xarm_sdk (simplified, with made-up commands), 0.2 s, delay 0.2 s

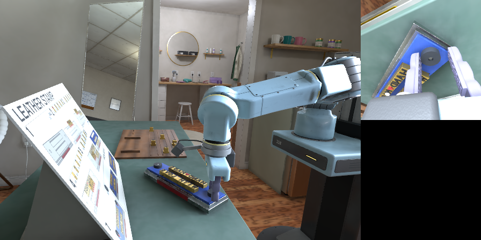R 637 302 41, -1 -1 -100, 26 97 -1, 35. Base. Camera 845 767 312, -24 -95 -21, -97 24 4
arm.set_servo_cartesian([636.8, 302.0, 40.6, -179.6, -0.2, 165.0])
arm.set_gripper_position(410)
base.move(0.0, 0.0, 0.0)

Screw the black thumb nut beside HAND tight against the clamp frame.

arm.set_servo_cartesian([641.7, 298.2, 49.1, -179.6, -0.1, 185.5])
base.move(0.0, -0.1, 0.0)
